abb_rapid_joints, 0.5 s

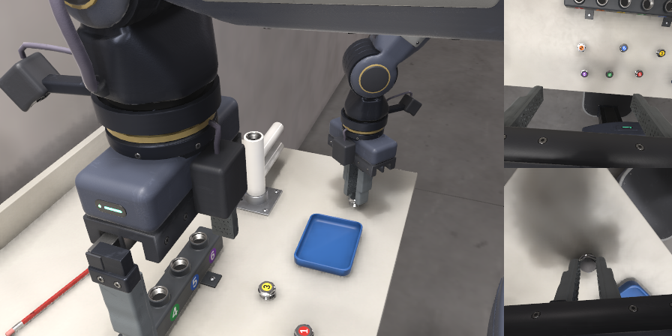R joints -2 29 -4 118 -30 37 -29, 398 -222 25, 0 1 -100, -79 62 0, 20. L joints -15 12 -6 88 -19 83 12, 433 234 275, 0 0 -100, 0 -100 0, 110. Torso joints 517. Camera 284 437 540, 34 -74 -58, -92 -39 -4
T_ROB_R: MoveAbsJ [-1.9,28.8,-4.3,117.6,-30.4,36.8,-28.7], vmax, fine, tool0;
T_ROB_R: g_MoveTo 19.8;
T_ROB_L: MoveAbsJ [-15.5,12.0,-6.5,88.4,-18.6,83.4,11.9], vmax, fine, tool0;
T_ROB_L: g_MoveTo 110.0;
Set_torso [516.9];

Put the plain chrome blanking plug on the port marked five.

T_ROB_R: MoveAbsJ [-2.1,22.7,0.9,114.4,-27.8,47.2,-39.0], vmax, fine, tool0;
T_ROB_R: g_MoveTo 0.0;
